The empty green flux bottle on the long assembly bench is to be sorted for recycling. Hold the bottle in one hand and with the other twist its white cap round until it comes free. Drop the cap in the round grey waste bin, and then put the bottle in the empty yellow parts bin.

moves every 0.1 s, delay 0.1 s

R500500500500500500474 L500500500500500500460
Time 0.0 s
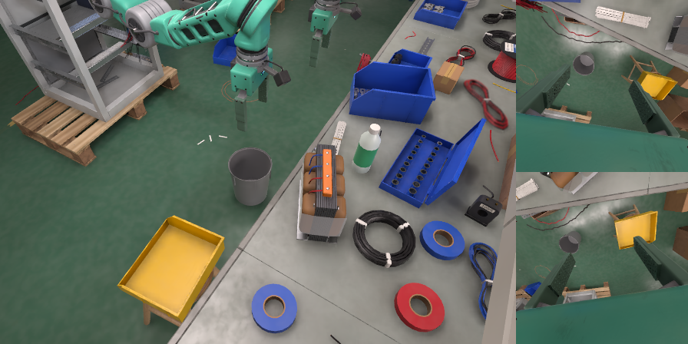C552 R499636402500600500460500408104e431609458 L547643478500600500460500408104e488605548

R502500501500496499500 L500500500500503500460
R505501502499491499500 L501499501500508500460
R510502504497479497500 L503497502500519500500
R516503507494466496500 L506494503500530500460
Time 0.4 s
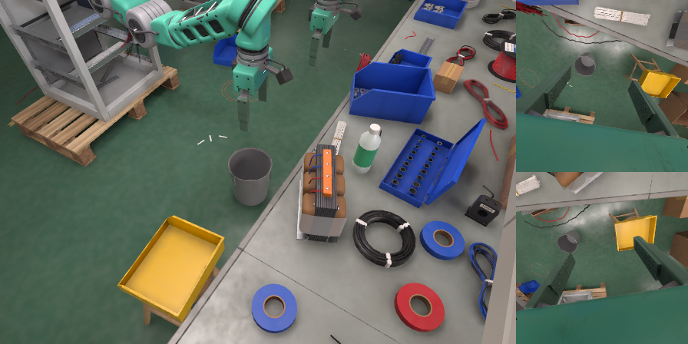C552 R501636403502600498473499404102e431610458 L547643478500600500449500414093e488604549

R522504510492454495500e499516506 L508492504500540500460
R527504511489446496500e499515507 L509491505500548500462
R529504511486441497500e498514508 L509490505500552500500
R529504512484440498500e495509509 L509489505500554500500e503488501
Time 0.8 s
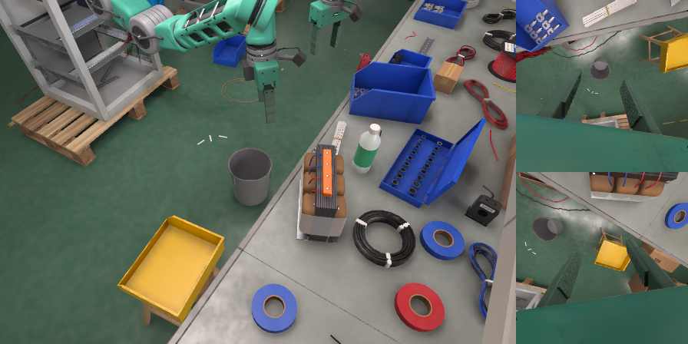C552 R510638407512599489541485410078e431616461 L550639480500600500409500460057e489599549

R529505512483441500500e494507510 L509490505500554500500e504494500
R529504512481442502500e494505509 L509491505500553500500e505498499
R530503512478441504500e495505509 L510490505500554500500e505495499
R529503512477443505500 L509490505500554500500e504494500
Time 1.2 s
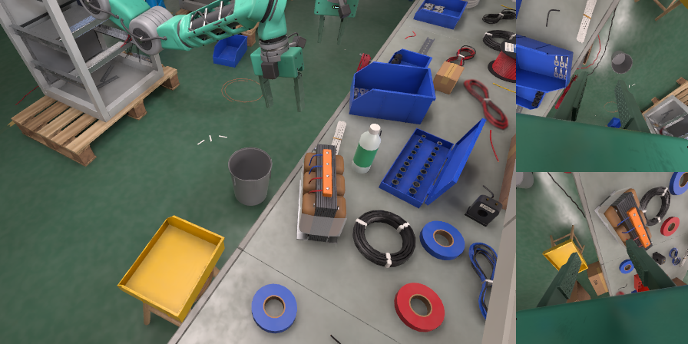C552 R522640412524595478592471475078e429618465 L554636482500600500405500532046e491597549

R528504512476444507500 L509490505500554500500e505495501
R528503512474445509500 L509490505500553500500e504496499
R528503512472446511500 L509491505500553500500e505496499
R528503512471448512500e498500504 L509490505500553500500e504495500
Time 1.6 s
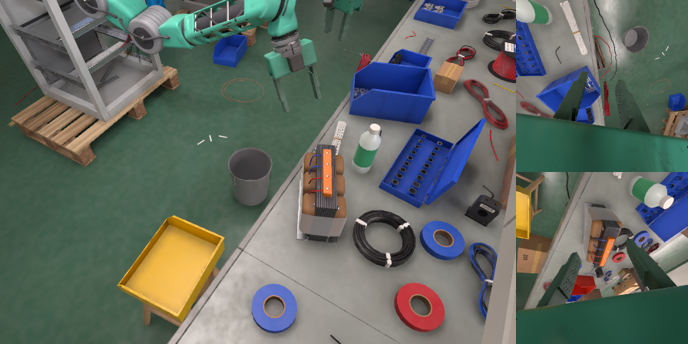C552 R533641418534588468583487554078e428618468 L557632484500600500451500587046e493594549

R528503512469448514500e500505505 L509490505500555500500e505496500
R528503512467449516500e501506505 L509490505500555500500e505495500
R528502512466452518500e500505503 L509490505500553500500e505493500
R528502512465454519500e502502502 L510490505500553500500e505493500
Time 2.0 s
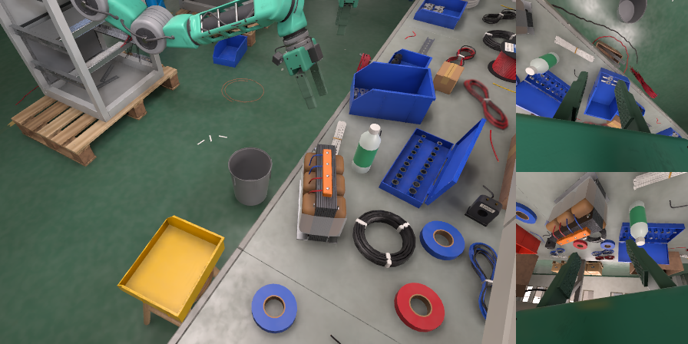C552 R544642423543579457527534590078e428619469 L561628487500600500523500597046e495592548

R529503512464454521500e502502502 L510491505500554500500e505494500
R528503512463456524500e503502502 L509491505500555500500e505496500
R528501512462459525500 L509490505500554500500
R528502513460460527500 L510490506500554500500e506495500
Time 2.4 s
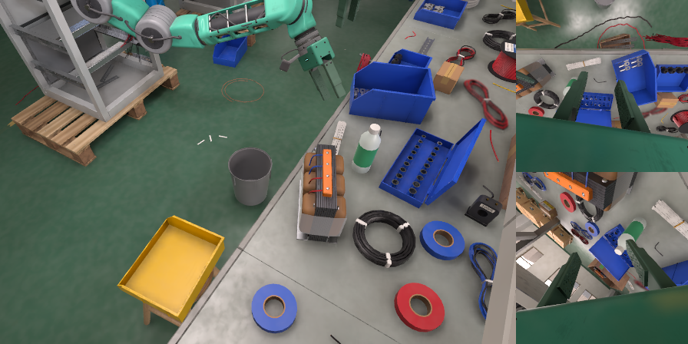C552 R555643428550569447461572557078e431620471 L564624489500600500583500556046e497589548

R528502513460462528500e506501502 L510490506500554500500e506496500
R526502513460464529500e506502502 L509490505500554500500e506497499
R526501512459467531500e506502502 L509489505500553500500e505492500
R527502512458469533500e509502503 L509490505500553500500e505491500
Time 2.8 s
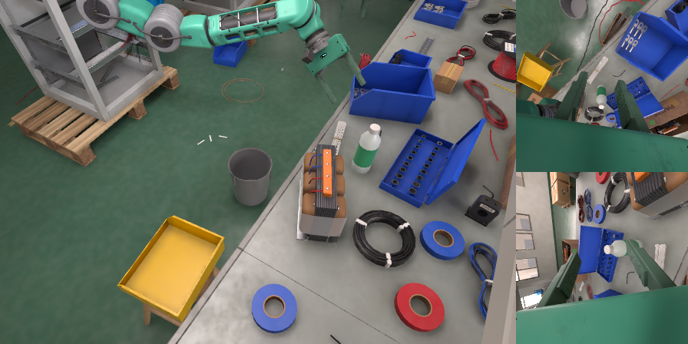C552 R566644433555555438422561485078e437620472 L568620491500600500599500485046e500587548

R526501512461473532500e511502503 L508491505500549500500e505493500
R523501511465478529500e511502503 L507492504500544500500e504493500
R517500508474485522500 L505495503500533500500e504496500
R510500505483491514500 L504496502500521500500e503497500
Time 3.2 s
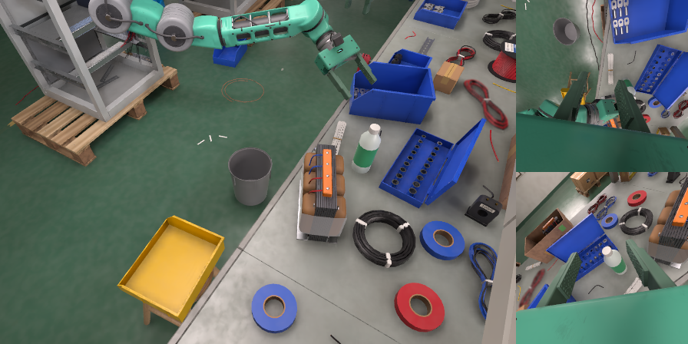C552 R575645437557544431420510440078e444620475 L571617493500600500573500432046e501585548

R505500502491495507500 L502498501500511500500
hold
hold
hold
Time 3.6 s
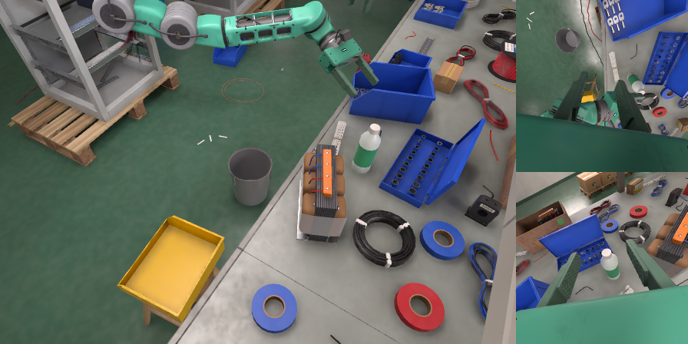C552 R576645438558542430423500436078e445619475 L572616493500600500566500425046e502584548

hold
R500502500 L500502500
R500506500e500506500 L500507500e501506500
R500513500e500513500 L500514500e501513500
R500520500e500519500 L500520500e501519500
R500525500e500522500 L500525500e500524500
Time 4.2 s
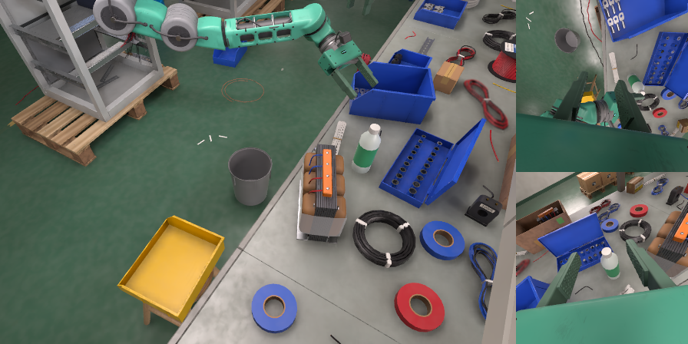C552 R576648438558542430423500436078e445623475 L572620493500600500566500425046e502589548

R500527500e500524500 L500527500e500526500
R500527500e500525500 L499527500e500526500
R500525500e500525500 L500524500e500524500
R500524500e500524500 L500525500e500524500
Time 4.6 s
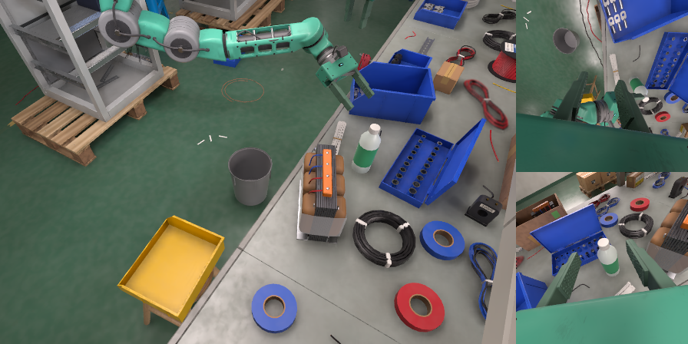C552 R576659438558542430423500436078e445633475 L572630493500600500566500425046e501599549

R500523500e500524500 L500524500e501524500
R500524500e500524500 L500524500e500524500
R500523500e500523500 L500522500e501523500
R500522500e500523500 L500522500e500522500
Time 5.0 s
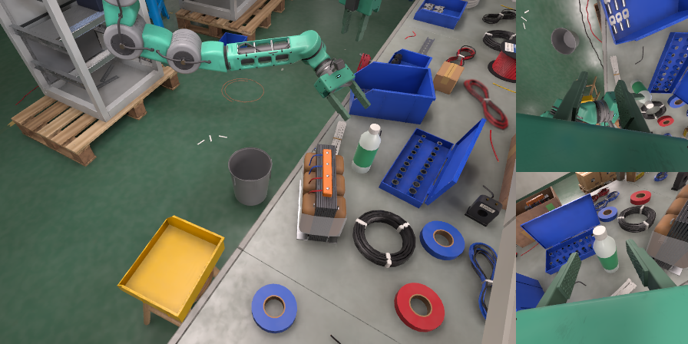C552 R576668438558542430423500436078e445643475 L572640493500600500566500425046e502608549

R500522500e500523500 L500523500e500522500
R500523500e500523500 L500523500e500523500
R500522500e500522500 L500523500e501523500
R500521500e500522500 L500522500e500522500
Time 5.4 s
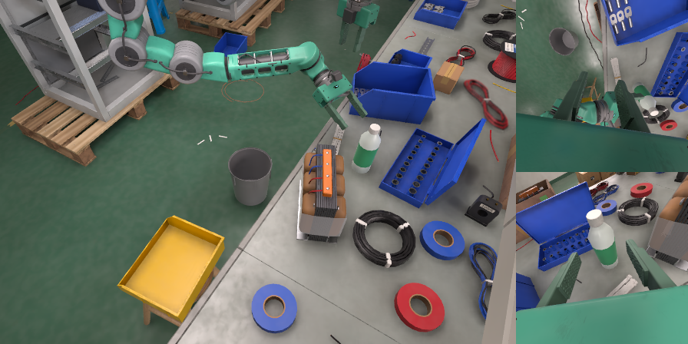C552 R576677438558542430423500436078e445652475 L572649493500600500566500425046e502618549

R500520500e500522500 L500520500e500520500
R500516500e500520500 L500515500e501517499
R500508500e500512500 L500507500e501510499
hold
